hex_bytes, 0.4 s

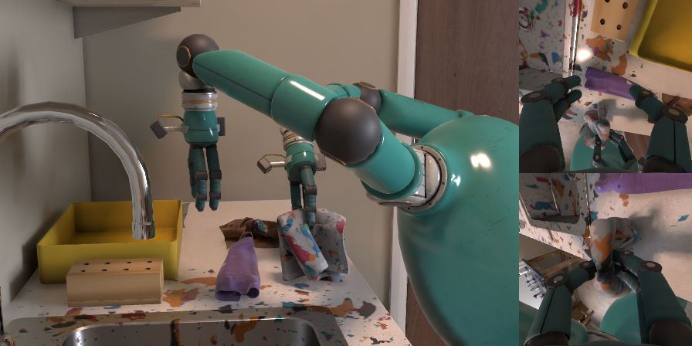R 88 300 1129, 9 81 -58, -10 59 80, 6, tips 0 -13 145, 12 10 146, -12 11 146. L -101 239 1071, 0 100 1, -29 -1 96, 70, tips 0 44 146, 12 -43 147, -12 -43 147. Base. Camera 412, 0 18 98, 100 1 0

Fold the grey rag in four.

80689989982B8077FDFFF800800800800800800800800800800800800800800800714800800800800800800800800800800800800
